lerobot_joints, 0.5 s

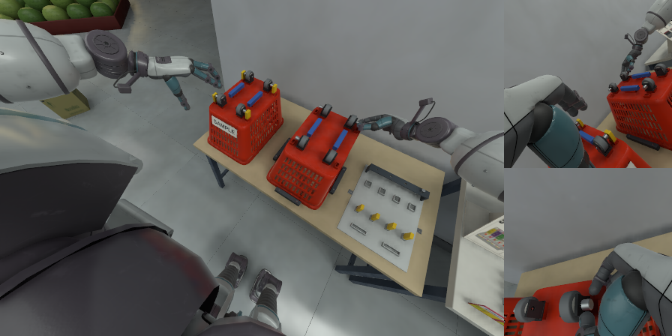R joints 85 49 -98 86 107 -23 61, 777 -129 267, -9 87 -48, 89 -15 -43, 17, tips 24 32 134, 26 84 135, 8 55 90. L joints 84 105 -89 123 141 -25 -63, 481 430 417, 31 -29 -91, -68 60 -42, 119, tips 21 14 152, 30 -130 154, 6 -130 154. Torso joints 553. Base. Camera 108 31 809, 43 23 -87, 47 -88 0
{"right_j1.pos": 85.4, "right_j2.pos": 49.3, "right_j3.pos": -98.2, "right_j4.pos": 86.5, "right_j5.pos": 107.3, "right_j6.pos": -22.9, "right_j7.pos": 60.9, "right_grip.pos": 15, "right_thumb_x.pos": 24.4, "right_thumb_y.pos": 31.6, "right_thumb_z.pos": 133.7, "right_index_x.pos": 25.6, "right_index_y.pos": 83.8, "right_index_z.pos": 135.1, "right_middle_x.pos": 8.3, "right_middle_y.pos": 54.7, "right_middle_z.pos": 90.5, "left_j1.pos": 83.7, "left_j2.pos": 104.8, "left_j3.pos": -88.8, "left_j4.pos": 123.0, "left_j5.pos": 140.6, "left_j6.pos": -25.2, "left_j7.pos": -63.3, "left_grip.pos": 100, "left_thumb_x.pos": 21.3, "left_thumb_y.pos": 13.6, "left_thumb_z.pos": 151.9, "left_index_x.pos": 29.9, "left_index_y.pos": -129.6, "left_index_z.pos": 153.6, "left_middle_x.pos": 5.8, "left_middle_y.pos": -130.1, "left_middle_z.pos": 154.5, "t1.pos": 552.7, "forward.pos": 0.0, "left.pos": 0.0, "turn_left.pos": 0.0}

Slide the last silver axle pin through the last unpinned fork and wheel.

{"right_j1.pos": 85.8, "right_j2.pos": 53.2, "right_j3.pos": -96.3, "right_j4.pos": 87.6, "right_j5.pos": 109.1, "right_j6.pos": -26.8, "right_j7.pos": 57.3, "right_grip.pos": 12, "right_thumb_x.pos": 24.4, "right_thumb_y.pos": 33.8, "right_thumb_z.pos": 133.6, "right_index_x.pos": 25.7, "right_index_y.pos": 83.0, "right_index_z.pos": 135.2, "right_middle_x.pos": 8.3, "right_middle_y.pos": 54.4, "right_middle_z.pos": 93.1, "left_j1.pos": 83.7, "left_j2.pos": 104.8, "left_j3.pos": -88.8, "left_j4.pos": 123.0, "left_j5.pos": 140.6, "left_j6.pos": -25.2, "left_j7.pos": -63.3, "left_grip.pos": 100, "left_thumb_x.pos": 21.3, "left_thumb_y.pos": 13.5, "left_thumb_z.pos": 151.9, "left_index_x.pos": 29.9, "left_index_y.pos": -129.6, "left_index_z.pos": 153.6, "left_middle_x.pos": 5.7, "left_middle_y.pos": -130.1, "left_middle_z.pos": 154.5, "t1.pos": 552.8, "forward.pos": 0.0, "left.pos": 0.0, "turn_left.pos": 0.0}
